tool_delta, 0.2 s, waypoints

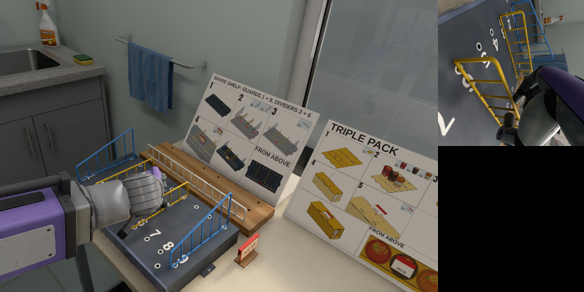R -99 546 605, 47 76 44, -65 -4 76, 2, tips 18 32 104, 18 64 105, 7 35 83, -8 30 73, -18 31 66. Base. Camera 1474, 4 53 85, 100 -8 0

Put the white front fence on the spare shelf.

R486502486500500500501t500499500i500500500m500501503r499501503l500501502 B500500500
